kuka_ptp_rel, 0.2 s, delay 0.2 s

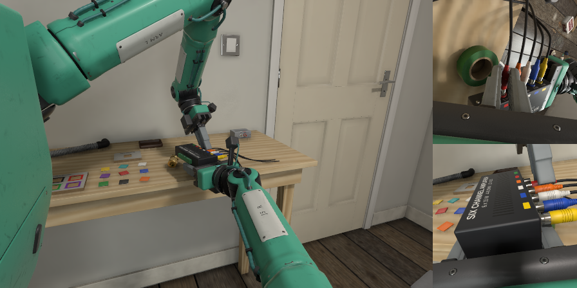R joints 55 -17 -81 65 -52 27 -76, 421 446 47, -25 97 -7, 97 25 -2, 60. L joints 121 11 124 100 68 88 102, 466 507 73, 16 -61 -78, 21 -75 63, 10. Torso joints 518. Camera 246 -203 324, 32 90 -31, 94 -33 0

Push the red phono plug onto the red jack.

R: PTP_REL {A1 0.00, A2 -0.03, A3 0.01, A4 -0.05, A5 0.00, A6 0.02, A7 -0.01}
R: GRIP(49.8)
L: PTP_REL {A1 -0.02, A2 0.03, A3 0.00, A4 -0.05, A5 -0.01, A6 0.02, A7 0.00}
L: GRIP(24.5)
